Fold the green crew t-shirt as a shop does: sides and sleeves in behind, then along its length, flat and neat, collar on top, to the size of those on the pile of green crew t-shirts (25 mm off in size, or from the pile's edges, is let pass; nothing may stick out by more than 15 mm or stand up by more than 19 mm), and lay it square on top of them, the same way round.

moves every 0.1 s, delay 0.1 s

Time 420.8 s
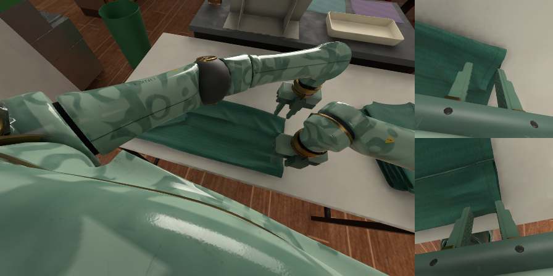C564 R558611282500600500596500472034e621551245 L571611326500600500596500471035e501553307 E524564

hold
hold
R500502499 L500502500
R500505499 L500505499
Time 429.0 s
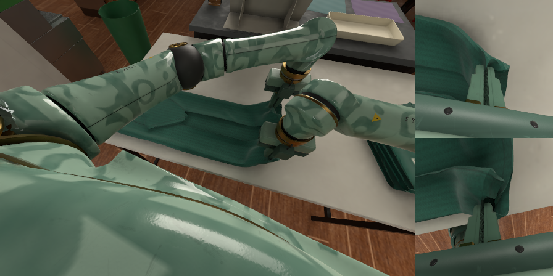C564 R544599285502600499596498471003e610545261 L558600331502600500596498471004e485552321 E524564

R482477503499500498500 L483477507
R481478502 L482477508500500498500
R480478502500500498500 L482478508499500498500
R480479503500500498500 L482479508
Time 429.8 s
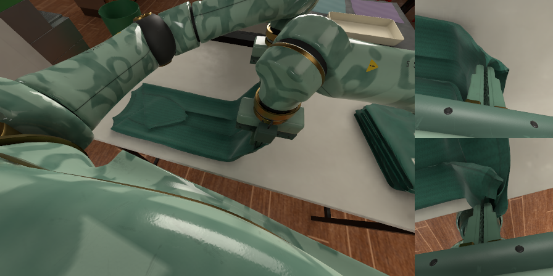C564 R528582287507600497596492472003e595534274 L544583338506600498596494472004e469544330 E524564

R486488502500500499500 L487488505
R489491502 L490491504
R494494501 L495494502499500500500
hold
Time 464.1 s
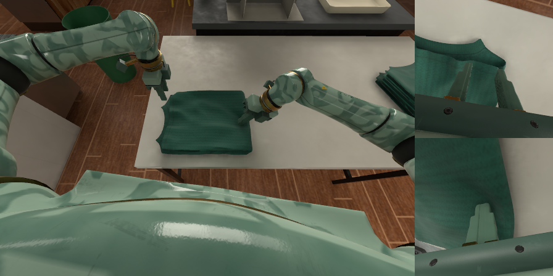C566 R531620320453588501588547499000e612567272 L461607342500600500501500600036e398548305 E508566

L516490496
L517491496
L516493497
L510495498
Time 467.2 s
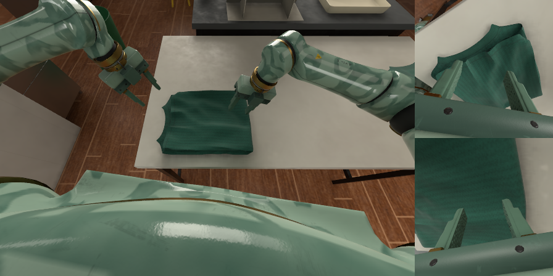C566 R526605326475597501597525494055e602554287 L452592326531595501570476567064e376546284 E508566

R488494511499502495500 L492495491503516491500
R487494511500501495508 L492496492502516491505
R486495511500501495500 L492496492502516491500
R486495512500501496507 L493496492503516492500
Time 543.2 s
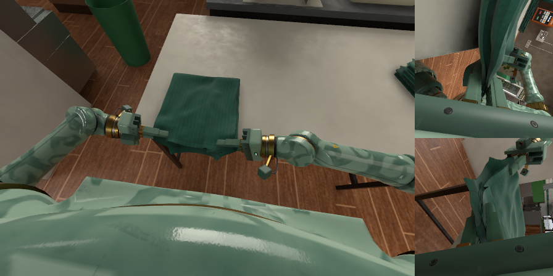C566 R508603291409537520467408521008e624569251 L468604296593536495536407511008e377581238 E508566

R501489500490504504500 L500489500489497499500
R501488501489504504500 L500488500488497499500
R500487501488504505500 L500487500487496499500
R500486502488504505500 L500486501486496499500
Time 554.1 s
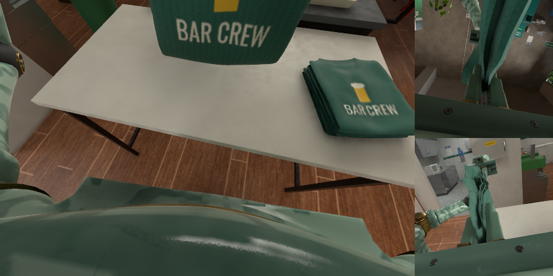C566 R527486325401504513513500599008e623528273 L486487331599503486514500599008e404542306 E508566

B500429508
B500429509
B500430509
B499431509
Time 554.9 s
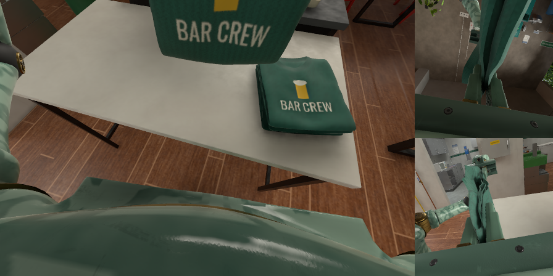C566 R527486325401504513514500599008e622528273 L486487331599503486514500599008e404542306 E508566

B500440507
B500442507
B500444507
B499447507
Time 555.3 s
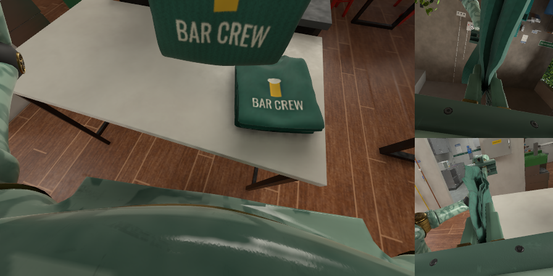C566 R527486325401504514514500599008e621528273 L486486331599503486514500599008e403542306 E508566

B499450506
B499453506
B500456505
B500459505
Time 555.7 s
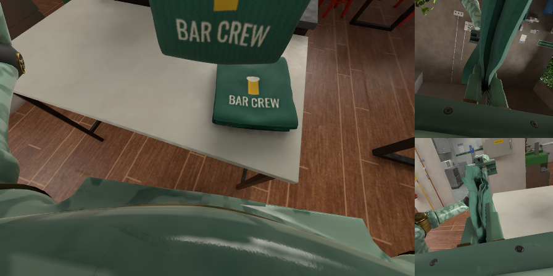C566 R527486325401504514514500599008e621528273 L486487331599503486514500599008e403542306 E508566

B500464505
B500467505
B500471504
B499475503
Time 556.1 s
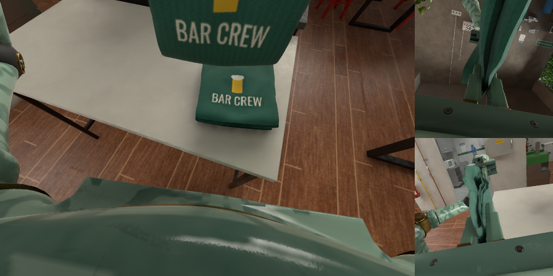C566 R527486325401504514514500599008e620528273 L486486331599503486514500599008e402542306 E508566

B499479502
B500482502
B500486501
B500491501
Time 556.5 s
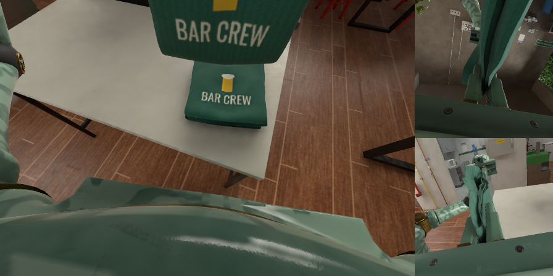C566 R527486325401504514514500599008e619528273 L486486331599503486514500599008e401542307 E508566

B500496501
hold
hold
R500500499
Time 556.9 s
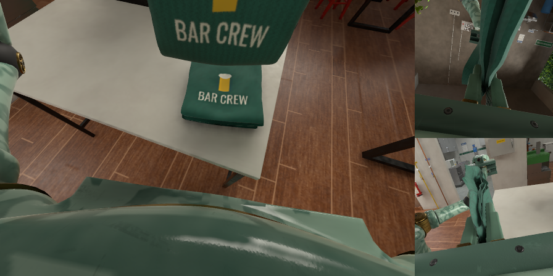C566 R527486325401504514514500599008e619528273 L486487331599503486514500599008e401542307 E508566

hold
hold
hold
hold
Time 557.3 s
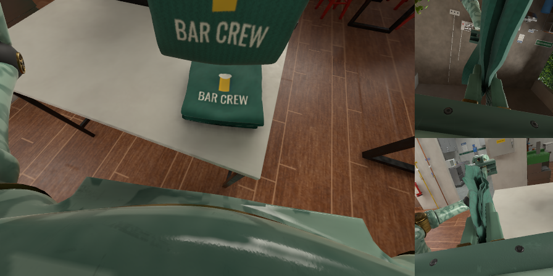C566 R527486325401504514514500599008e619528273 L486487331599503486514500599008e401542307 E508566

hold
hold
R500502500 L500502500
R500509501e498516507 L500509501e505514505
R500518502499500500500e497530513 L500518502499500500500e508525510
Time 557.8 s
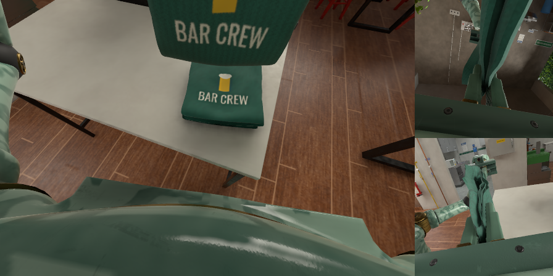C566 R527487325401504514514500599008e619530274 L486487330599504486514500599008e402543307 E508566

R500525503e498537514 L501525504e506532511
R500526502e499536512 L500526502e503531509
R499522497e500533511 L499522497e501528507
R499517496e500528511 L499517495e500523508
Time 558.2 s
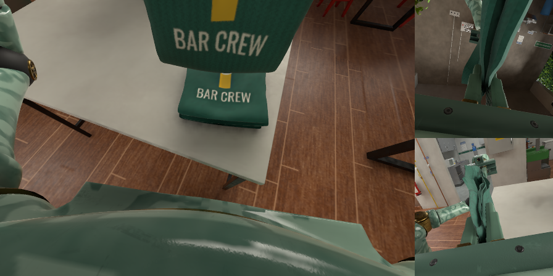C566 R526488321401504514514501599008e618535273 L485488326599503486514501599008e402546306 E508566

R499509496e499521511 L500509496e500515508
R500502496501499500500e498511507 L500502497501500500500
Re498503503
hold
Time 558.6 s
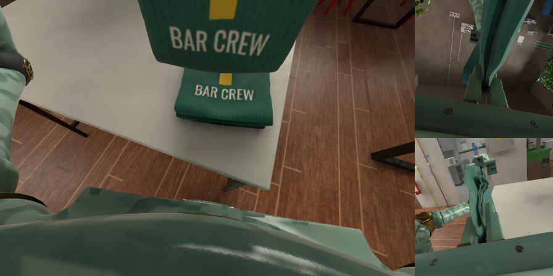C566 R526485317401503513513500599008e617535273 L485485322599504486514500599008e402545305 E508566

hold
L500501501
hold
hold
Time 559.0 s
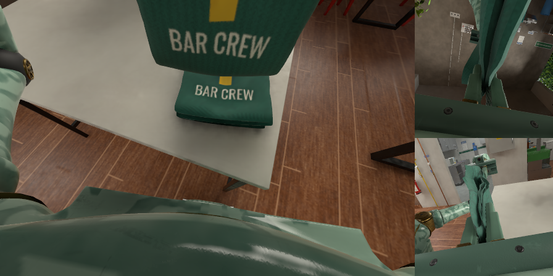C566 R526485317401503513513500599008e617535274 L485486322599504486514500599008e402545305 E508566

hold
hold
hold
hold
hold
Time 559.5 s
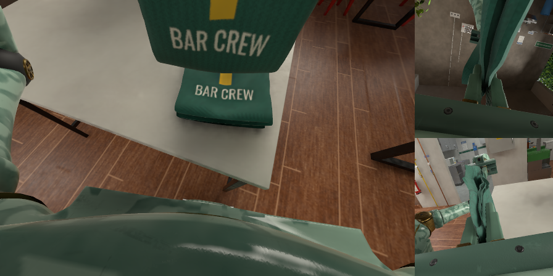C566 R526485317401503513513500599008e617535274 L485486322599504486514500599008e402545305 E508566

hold
hold
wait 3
R500502497 L500502497
R500504495 L501504495
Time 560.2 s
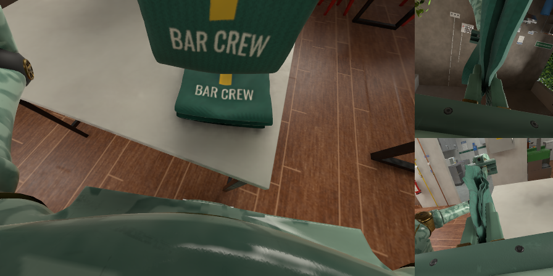C566 R526486317401503513513500599008e617536273 L485486322599504486514500599008e402545305 E508566

R501506493 L501506493
R502507492 L502508492500499500500
R502509491499500499500 L502509491
R502510490 L502510490
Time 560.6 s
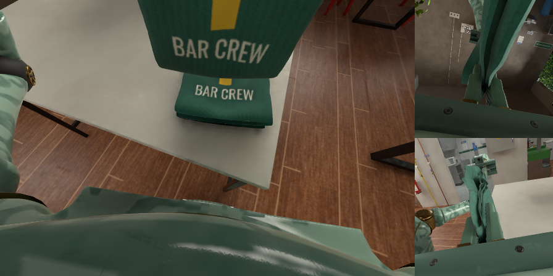C566 R527489314401504514514500599008e619538271 L486490319599504487513500599008e400548303 E508566

R502511489 L502511489
R503512489 L503512490
R503512489 L503512490500500501500
R502512488 L503512489
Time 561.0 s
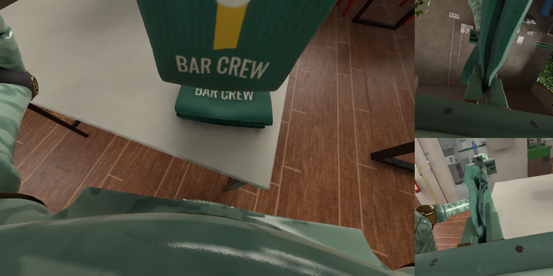C566 R528494310401504514514500599008e622541266 L487495315599504486514500599008e399553301 E508566

R502511488 L502512488
R502511489 L502512489500499500500
R502511489499499499500 L502512490
R502511489 L503511490
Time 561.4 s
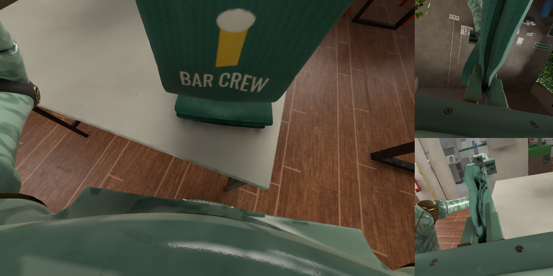C566 R529499305401505514514501599008e625545262 L488500311599504487513500599008e397557298 E508566

R502509491 L502509491500500501500
R502509492 L502508492
R502507493 L501507493
R501505494 L501506494
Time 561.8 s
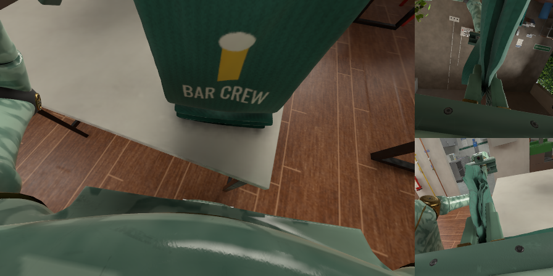C566 R530503302401505513513501599008e627547258 L489504307599505487513500599008e395559297 E508566

R500503496
R500501498
L500500499
hold
hold
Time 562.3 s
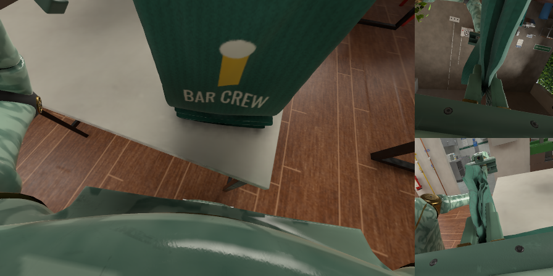C566 R530504301401505513513501599008e627547257 L489505306599505487513500599008e395560296 E508566

hold
hold
R500499499
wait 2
R500499499
hold
R500500499500500500500 L500500500
R500502499 L500502500
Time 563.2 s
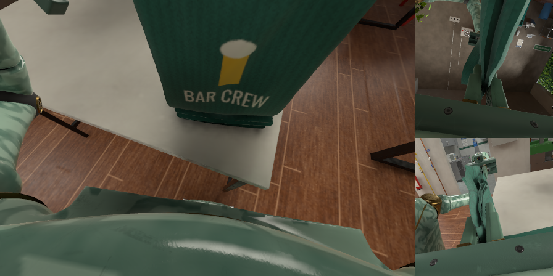C566 R530504301401505513513501599008e627547257 L489505307599505487513500599008e395560296 E508566

R500504500 L500504500
R500505500 L500505500
R500507500 L500506501499499500500
R500508501 L499507502498499501500
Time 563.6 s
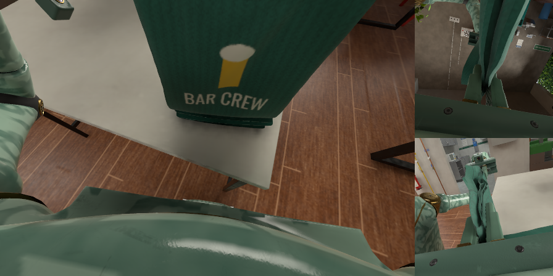C566 R530507302401505514514501599008e627548256 L489508307599505487513501599008e395562295 E508566

R500509503498500499500 L499508504497499501500
R500510506496500499500 L500510507496499501500
R501511509494500500500 L501511510495500502500
R501512512494500500500 L501512512495500502500
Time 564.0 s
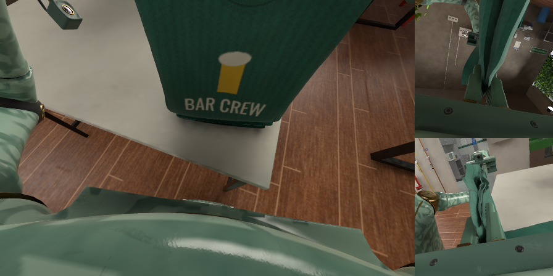C566 R530511304401506513514505599008e627550256 L489512310599506487512506599008e395564294 E508566

R501512513494500499500 L502512514495499502500
R501512514494501499500 L502512515494499502500
R502512516494501499500 L502512516494499502500
R503513518494501500500 L502512517494499502500
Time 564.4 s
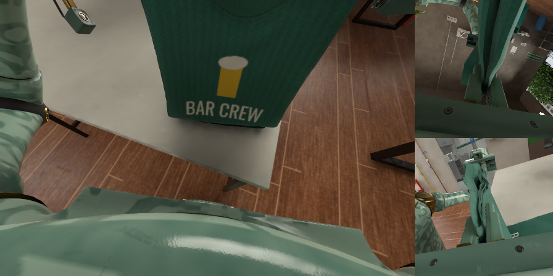C566 R531516311401509514515514598008e626552258 L490517316599508487512514598008e396565294 E508566

R503512518494501500500 L502512519494498503500
R503513518493501499500 L502512520494498503500
R503513519493501499500 L503513519493499502500
R503513519493501500500 L502513519493499502500
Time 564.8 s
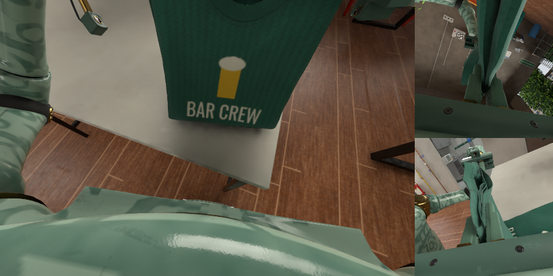C566 R532522319402511514516523596008e624553261 L491523325599510488510523597008e397566295 E508566

R503513518493501500500 L502513519493498502500
R502513517493502500500 L502512518493498502500
R502513517493502499500 L502513517493498502500
R502512517493502499500 L502512517493498502500
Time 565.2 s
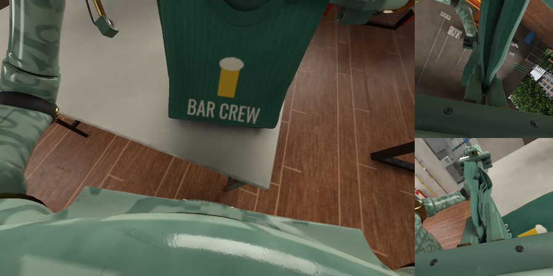C566 R533528327402512515518532593008e621554264 L492529333599512488507533594008e400566296 E508566

R502511515493501500500 L502512516494498502500
R502511514494501500500 L502511514494498502500
R502511513494502500500 L501510513494498502500
R502510512495502500500 L501509513495499502500
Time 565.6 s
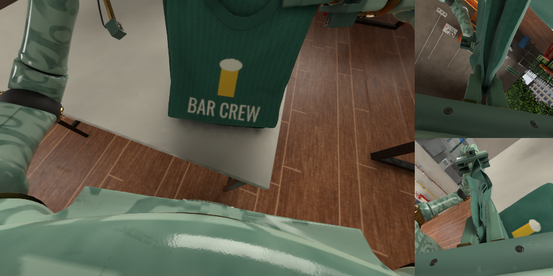C566 R534533333402514515519541589008e619555266 L493534339599514490504541591008e401566297 E508566

R502509511495501500500 L501508511496499501500
R501508510496501500500 L501508510496499501500
R500505506497501500500 L501506506497499501500
L500502502
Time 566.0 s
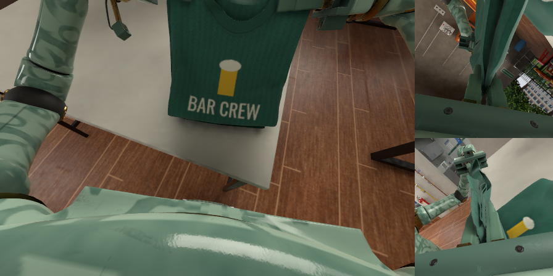C566 R534536338402514516520546587008e617556268 L493537343598515490502546589008e403566298 E508566

R501499500
hold
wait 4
L500499500
hold
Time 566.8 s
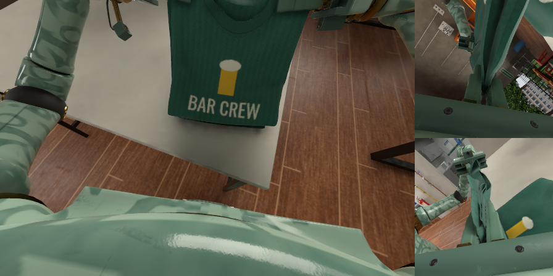C566 R534536338402514516521546587008e617556268 L493537344598515490502546589008e403566299 E508566

hold
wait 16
R500500502499500500500 L500499502499500500500
R500501505498501500500 L500500505498500500500
R501501508497501500500 L501501508497499501500
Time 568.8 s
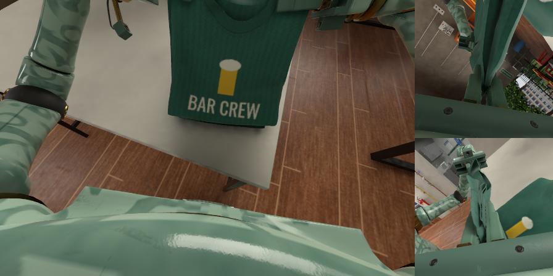C566 R534537339402515516521547586008e617555269 L493537345598515490502548588008e404566299 E508566

R501501510496501500500 L501501509496499501500
R501501511496501500500 L501501511496499501500
R501502511496501499500 L501501512496499501500
R502502512496501499500 L501501512496498501500
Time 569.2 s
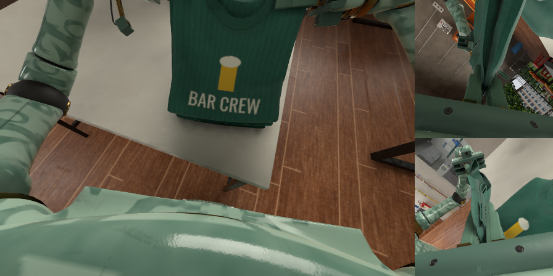C566 R535538344403516516522551583008e615554272 L494538349598516490501552586008e406564301 E508566

R501501512496502500500 L501502512496498501500
R501501512496502500500 L500502511497499501500
R501501511496501500500 L501501510497499501500
R501501509497501500500 L501500508497499501500
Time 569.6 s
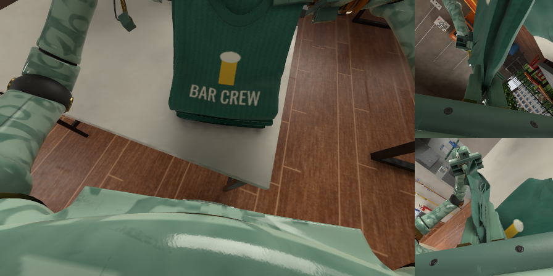C566 R535538349403517517524556580008e612553275 L494539354598516491499556583008e409562303 E508566

R501500506498501500500 L500500506498499501500
R501500503 L500500504
hold
L500499499499500500500
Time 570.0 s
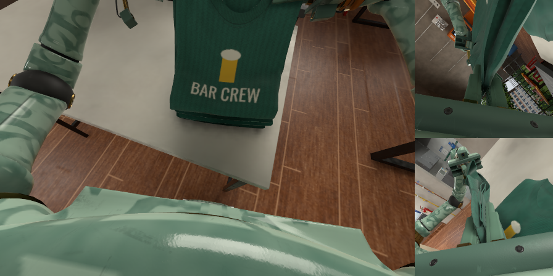C566 R536539351403517517524557579008e611552276 L495539357598517491498557582008e410562304 E508566

hold
L499499499
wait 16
R500502502498500500500 L500502502498499500500
R501505504496501500500 L500506505497499501500
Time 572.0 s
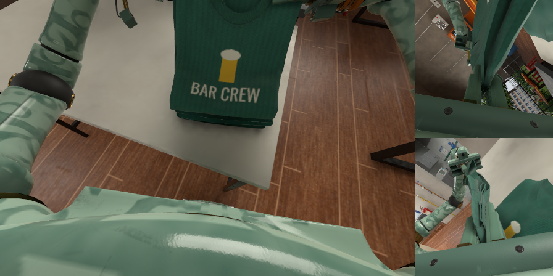C566 R536539351403517517524558578008e611552276 L494540357598517491497558581008e410562304 E508566

R501508506495502500500 L501509507495498502500
R501510507494502499500 L501510507495498502500
R501512508493502499500 L501511508494498502500
R501512510493502499500 L500512510494498503500
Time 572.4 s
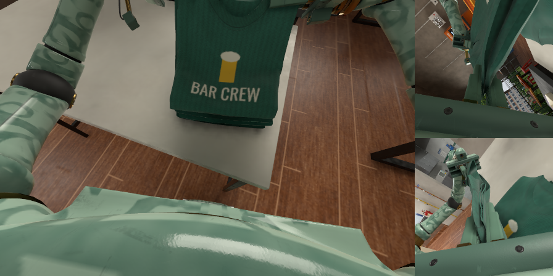C566 R536543354404519518526563573008e609553277 L495544360598519492494563578008e411562305 E508566

R501514510493502499500 L501513511493497503500
R501515510492503499500 L501515510493497503500
R502516510491503499500 L501517510492497503500
R502516511491503499500 L501517511491497504500
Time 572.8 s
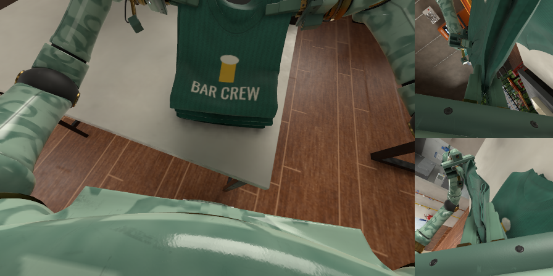C566 R536549359404522519529570565008e607553280 L495550364597522493489570571008e413561306 E508566

R502517511490504499500 L501518512490496504500
R502518511489506499500 L501518512490495504500
R502519511489506498500 L501518511490494504500
R502519510489505498500 L502518510490494505500
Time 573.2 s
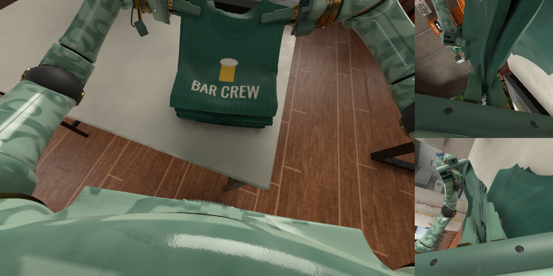C566 R537558364406527521534579550008e604553282 L496559370596527496480579558008e416561307 E508566

R502518509489505498500 L501518510490494505500
R501517509489505498500 L501517509490495504500
R501515508490505499500 L501515508490495504500
R501514507491505499500 L501514508491495504500
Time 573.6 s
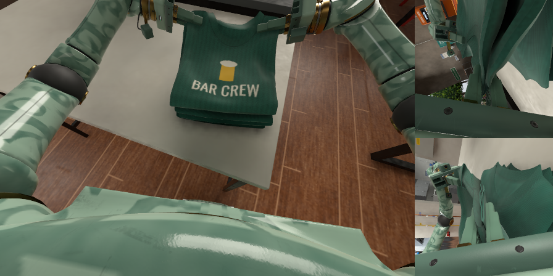C566 R538565368408532522539585537008e600553284 L496566374595532499472584546008e419560308 E508566

R501513506491505498500 L501513507492496504500
R501511506492504498500 L500511505492496503500
R501509505493503499500 L500509504493497503500
R501508504493503499500 L500509504494497503500
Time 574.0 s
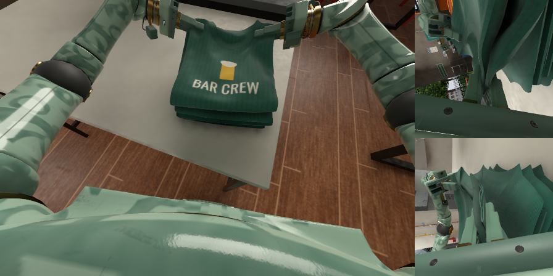C566 R538570371410537524542588524008e598553286 L497571376593537500465588534008e421559309 E508566

R501507503494503499500 L501507503495497502500
R501506502495503499500 L500506502496498502500
L500503501497499501500
hold
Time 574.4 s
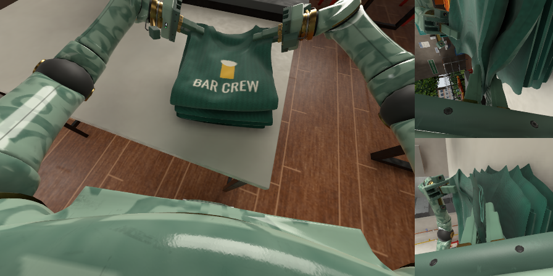C566 R538573372411539524543589515008e596552287 L497574378592539500462589527008e423559310 E508566

hold
hold
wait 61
R499500499498501501500 L500500499498499500500
R499502498497502502500 L499501499497499499500
